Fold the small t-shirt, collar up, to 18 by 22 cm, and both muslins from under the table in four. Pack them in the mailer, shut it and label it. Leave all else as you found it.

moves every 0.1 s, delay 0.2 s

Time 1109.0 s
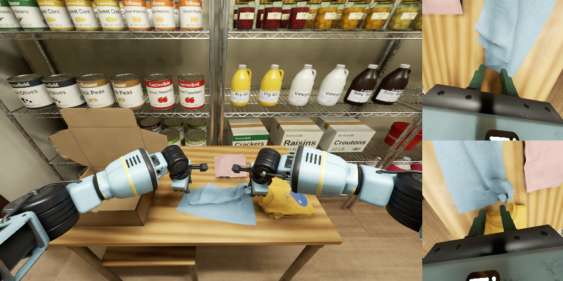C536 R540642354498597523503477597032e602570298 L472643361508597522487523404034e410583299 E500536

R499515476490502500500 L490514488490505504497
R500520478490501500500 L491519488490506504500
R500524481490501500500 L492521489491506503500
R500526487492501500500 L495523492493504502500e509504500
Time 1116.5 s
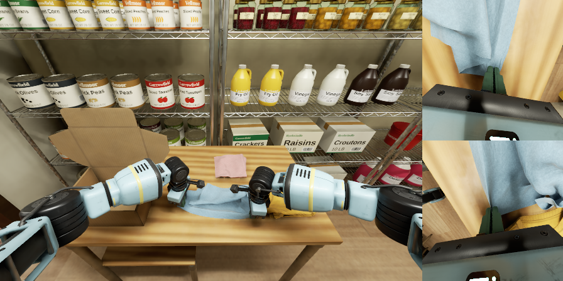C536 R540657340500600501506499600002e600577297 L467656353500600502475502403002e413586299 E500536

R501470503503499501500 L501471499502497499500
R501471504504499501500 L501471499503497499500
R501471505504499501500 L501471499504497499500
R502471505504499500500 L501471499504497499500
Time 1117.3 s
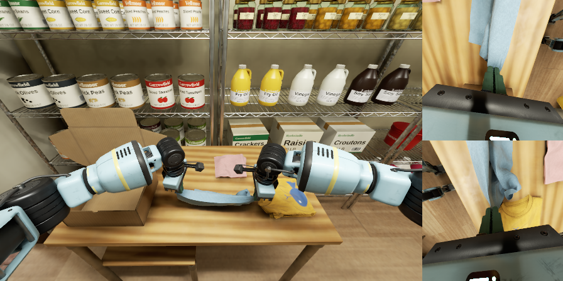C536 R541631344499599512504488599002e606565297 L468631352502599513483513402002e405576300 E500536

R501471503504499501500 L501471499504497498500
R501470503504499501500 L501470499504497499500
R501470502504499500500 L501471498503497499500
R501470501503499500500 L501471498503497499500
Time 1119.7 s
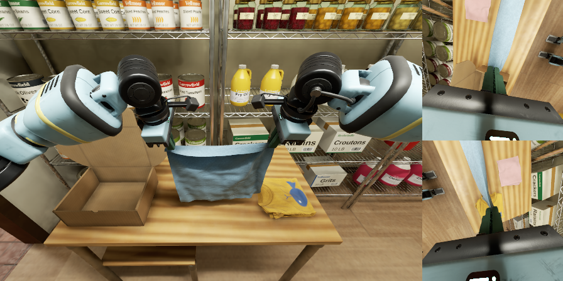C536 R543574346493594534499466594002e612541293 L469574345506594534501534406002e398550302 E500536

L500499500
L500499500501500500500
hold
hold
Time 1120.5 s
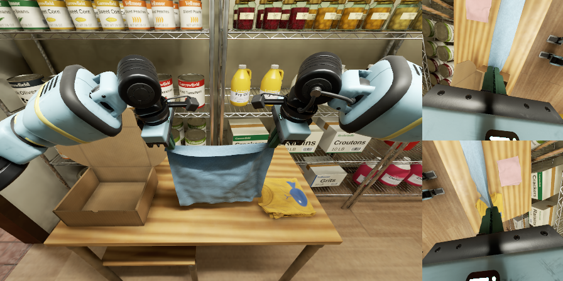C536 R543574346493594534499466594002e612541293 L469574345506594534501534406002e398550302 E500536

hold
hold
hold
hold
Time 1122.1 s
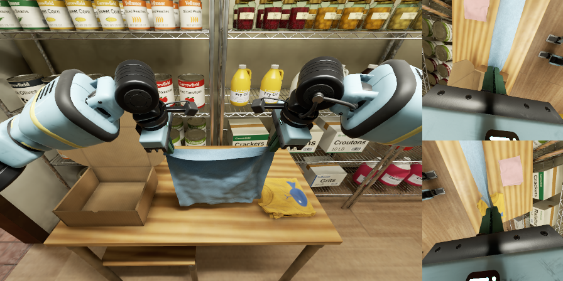C536 R542576342493594534499466594002e614542292 L468576341506594535501534406002e396551300 E500536

R496516486 L496516485
R497515491 L497515491
R498515494 L497514495
R498514500501501499500e499502501 L498514500501499501500
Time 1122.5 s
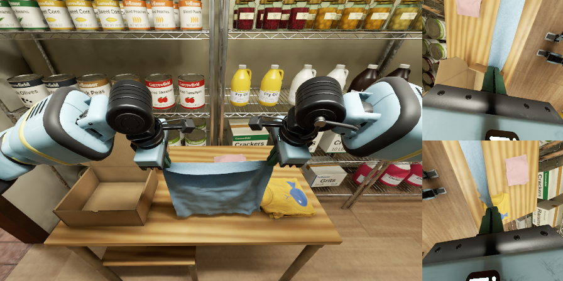C536 R540583335494594534499466594002e615545292 L466583334505594534501534406002e393555298 E500536

R498513507502501499500 L499513506503499501500
R499512514503500499500 L500513514504500501500
R500513519504500499500 L500513519504500501500
R501513522505500499500 L500512522504500501500
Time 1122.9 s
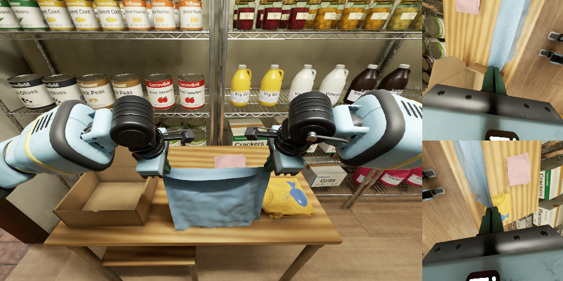C536 R540589338495593536499463593002e614546292 L466589337504593537501537407002e392558298 E500536

R501512522505500500500 L500512522504500501500
R500513520504500500500 L500513520504500500500
R500514518504500500500 L501514518504500500500
R499514517504501499500 L500514517504499500500
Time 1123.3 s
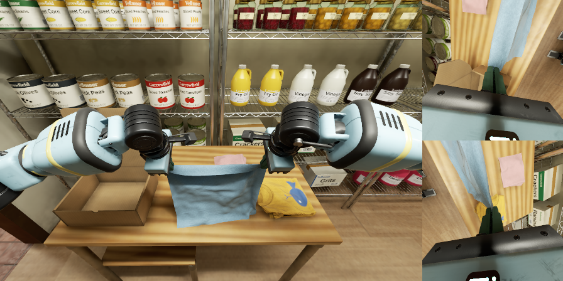C536 R540594347496591542499458591002e613550294 L466594346503591542501542409002e393561298 E500536

R500514517504501500500 L500514516504499500500
R500514516503500500500 L500515516504500500500
R500514516503500500500 L500514516503500501500
R500515516504500499500 L500514516503500501500
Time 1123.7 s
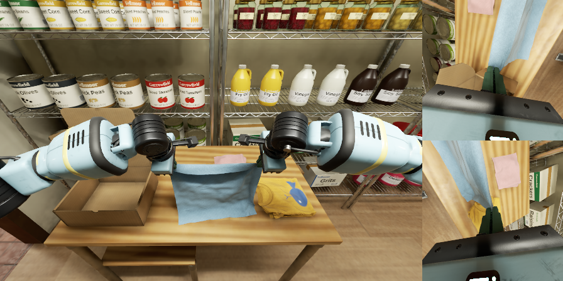C536 R540600354497588547499453588002e611553295 L466601353502588547501547412002e395564298 E500536

R500515516504500499500 L500515516504500500500
R500515515504500500500 L500516515504500500500e502505500
R499515515504500500500 L500515515504500500500
R500515516504501500500 L500515515504499500500
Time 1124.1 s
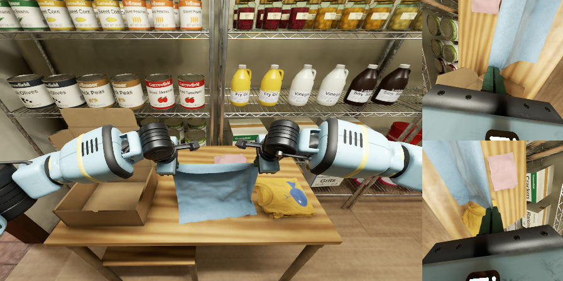C536 R540607361498586551499449586002e609557296 L466607360502586551501551414002e396567299 E500536

R500516515503501500500 L500516515503500500500
R500516515503500500500 L500516515503500501500
R500516515504500499500 L500515515504500501500
R500516515504500499500 L500516514504500500500
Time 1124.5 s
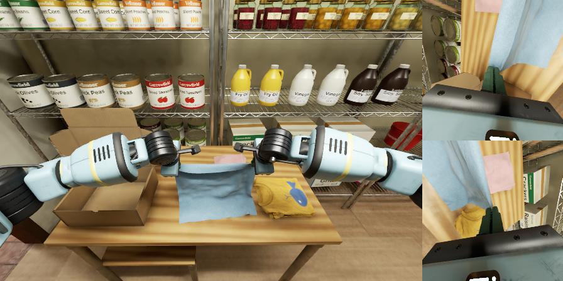C536 R539614367498583555499445583002e606561297 L466614366501583555501555417002e398570299 E500536

R500516514504500500500 L500517514503500500500
R500517513503500500500 L500517514503499500500
R500517514503500500500 L500517513504499500500
R500518514504500500500e492507503 L500517513504500501500
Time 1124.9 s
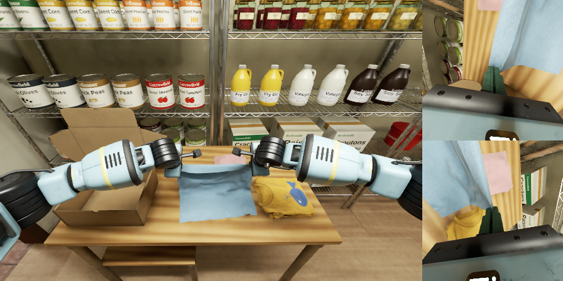C536 R539621373499580559499441580002e604565298 L466621373500581559501559419002e401574299 E500536

R500517513504501500500 L500517513504500501500
R500514510503501500500 L500514510503500500500
R500511506502500499500 L500511507
R500504503 L500504504501500500500
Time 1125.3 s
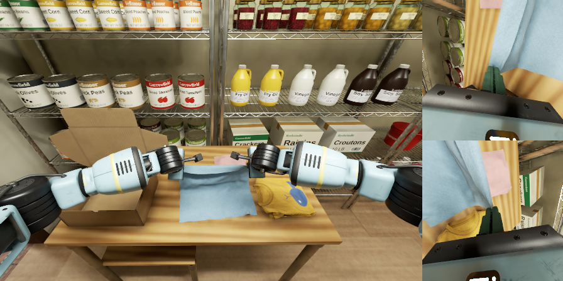C536 R539628379499578563500437578002e600569299 L466629378499577563501563423002e404578299 E500536

R500501501
hold
hold
L500501500
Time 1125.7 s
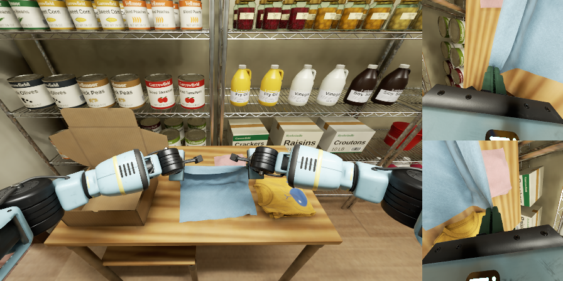C536 R539629380500577564499436577002e600569300 L466629379499577564501564423002e404578299 E500536

hold
hold
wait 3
R501502500499499500500 L501502496499499500500
R501504499498498500500 L501504493498498500500
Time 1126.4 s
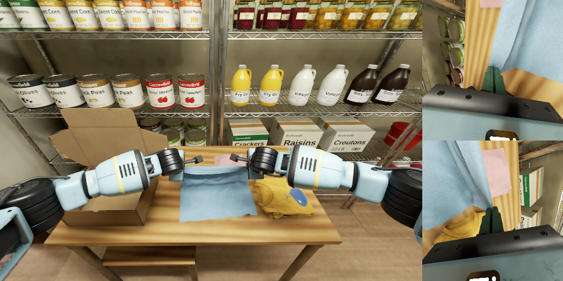C536 R539629380500577564499436577002e600569300 L466630379499577564501564423002e404579299 E500536

R501507497496497500500 L502507488497497500500
R501510496495496500500 L502509485495496499500
R501511496495496500500 L502511484494496499500
R502511495495496500500 L502511485495496500500
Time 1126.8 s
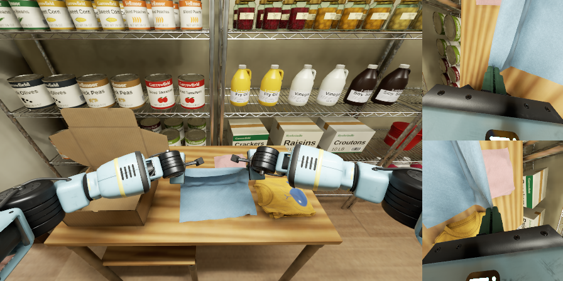C536 R540632379497580560495440580002e600569299 L466633374497580560505560420002e405580299 E500536

R502512494495497500500 L502512485495497500500
R502512493494498500500 L502513485494498500500e501502500
R502513492494499499500 L502512486494499500500
R502512492494500499500 L502512486495500500500
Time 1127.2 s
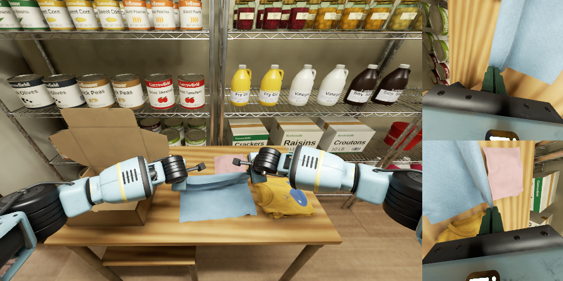C536 R540637376495584553492446584002e600570299 L467638368495585553509553416002e405582298 E500536

R501513491494500499500 L502513485494500499500
R501513490495500500500 L501513485494500499500
R501514488495500500500 L501513486494500499500
R502513488494500499500 L501514486494500500500
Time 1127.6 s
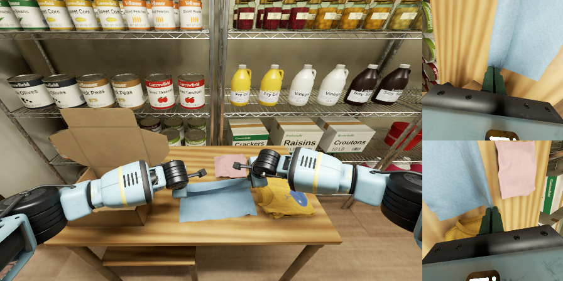C536 R541643372496589546491454588002e600572299 L468643361495589546509546412002e405584297 E500536

R501513487494500499500 L501513487495500500500
R501514486494500499500 L502514486495500499500
R501515485494500500500 L501515486494500499500
R501514485495500500500 L501514487494500500500
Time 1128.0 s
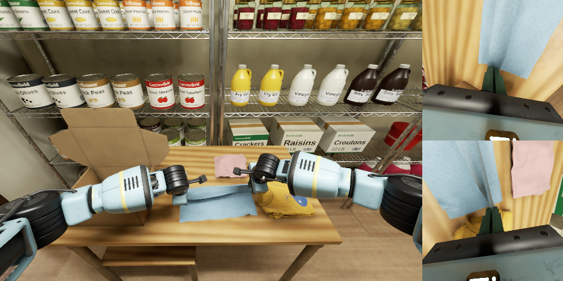C536 R542649367497592538491462592002e600574298 L469649355496592539509539408002e405586296 E500536

R501514484495500499500 L501514487494500500500
R501515482494500499500 L501515487494500500500
R501516481494500500500 L500516487494500499500
R501515482494500500500 L500515488495500499500
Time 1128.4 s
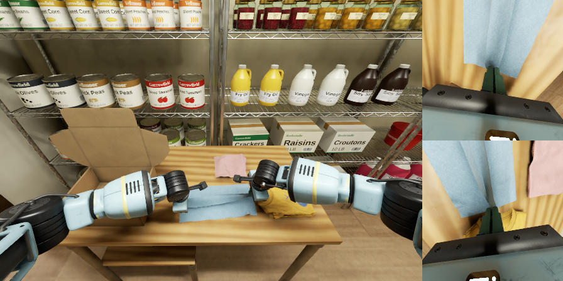C536 R542655360497595531490469595002e600576297 L469655350497595530509531405002e406589295 E500536

R501512485495500499500 L500512491496500500500
R500509489497500499500 L501509493497500500500
R500505494
hold
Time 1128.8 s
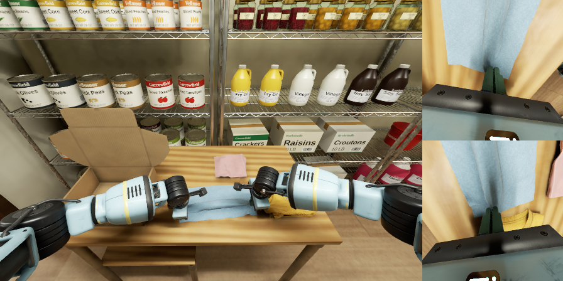C536 R543660353498597524490476596002e600578296 L469660346497597524510525404002e406591294 E500536

hold
hold
R500499497 L500499496
R501498493 L500498492
R502499489 L501499489
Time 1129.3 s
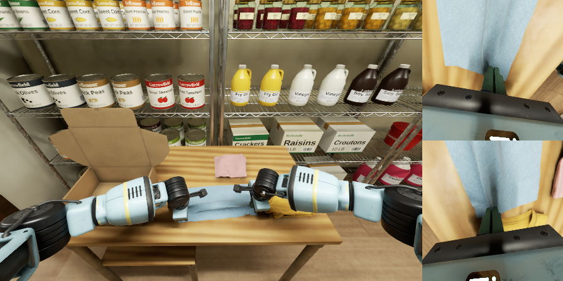C536 R543660352498597524490476597002e601578296 L469661345497597524510524403002e406591294 E500536

R501500489 L501500489
R501501490 L501501490e497499499
R501502492499500500512 L500502492499500500512
R501502494 L501502494
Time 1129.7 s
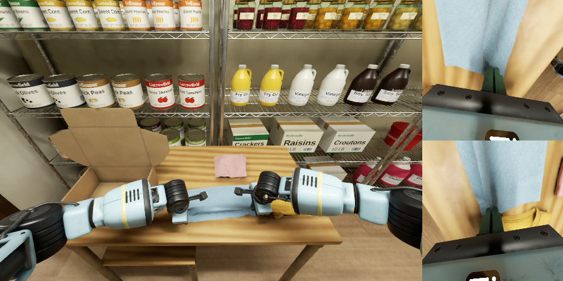C536 R543660348498597524490476596002e603578295 L470660341497597524510524404002e404592293 E500536

R500501495500500500524 L501501495500500500520
R500498495 L501499494
R500497494500500500508 L500497494500500500509
R500494494e504494500 L500495494
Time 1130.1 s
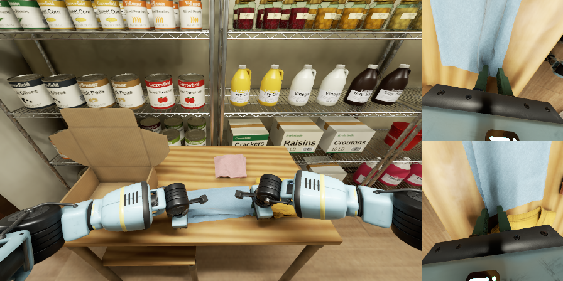C536 R543660346498597524490476597028e605578294 L470661338497597524510524403028e404592292 E500536

R501491495500500500504 L500491495500500500504
R501484496 L500484496
R501477498 L500476498
R500470501 L500470502
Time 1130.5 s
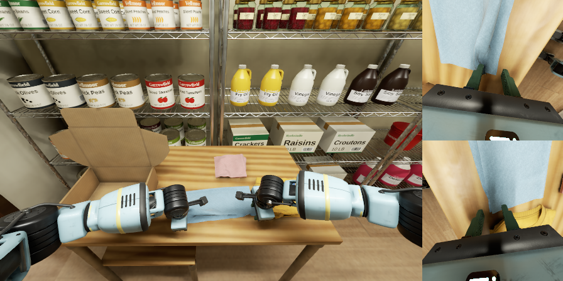C536 R544657343498597524490476597039e607576293 L470658336497597524509524403040e402591292 E500536

R499469503 L500470504
R499480503 L500480503
R500494501500500500503 L500493501
hold
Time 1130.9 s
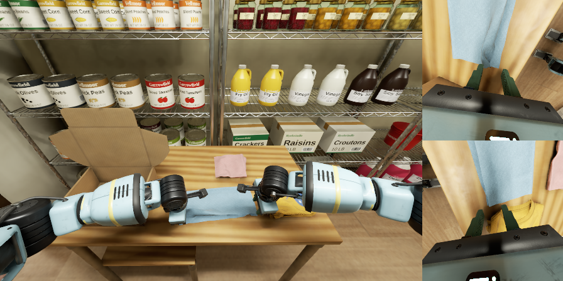C536 R543645344498597524490476597039e609570294 L470646336498597524509524403040e401586294 E500536

R500500501
hold
hold
hold
